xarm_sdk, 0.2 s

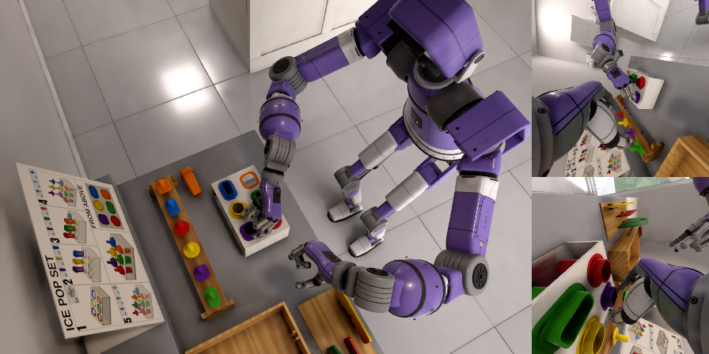R 609 63 116, 76 2 -65, -2 100 1, 29, tips 15 16 124, 15 77 125, 6 44 73, -10 40 66. L 581 248 242, 60 -15 -79, 24 97 0, 32, tips 15 -14 124, 15 -80 126, 7 -43 74, -10 -40 66. Base. Camera 788 426 1234, -23 -38 -90, -89 45 3
right.set_servo_cartesian([608.7, 62.9, 115.6, 178.8, 49.4, 180.0])
right.set_gripper_position(259)
right.move_thumb(15.2, 16.1, 124.3)
right.move_index(14.9, 77.3, 125.3)
right.move_middle(6.4, 43.6, 73.4)
right.move_ring(-9.8, 40.2, 66.0)
left.set_servo_cartesian([581.2, 247.8, 242.3, -179.9, 37.9, 166.2])
left.set_gripper_position(284)
left.move_thumb(14.5, -14.4, 124.1)
left.move_index(14.6, -79.7, 125.6)
left.move_middle(6.5, -43.2, 73.9)
left.move_ring(-9.8, -40.4, 65.5)
base.move(0.0, 0.0, 0.0)

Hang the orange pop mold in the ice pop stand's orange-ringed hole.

right.set_servo_cartesian([614.8, 44.5, 133.3, 171.5, 42.6, 168.2])
right.set_gripper_position(262)
right.move_thumb(15.1, 15.8, 124.3)
right.move_index(14.8, 77.4, 125.0)
right.move_middle(5.7, 43.6, 73.7)
right.move_ring(-9.9, 40.2, 66.1)
left.set_gripper_position(285)
left.move_thumb(14.6, -14.5, 124.1)
left.move_index(14.6, -80.0, 125.6)
left.move_middle(6.5, -43.6, 73.3)
left.move_ring(-9.8, -40.6, 65.3)
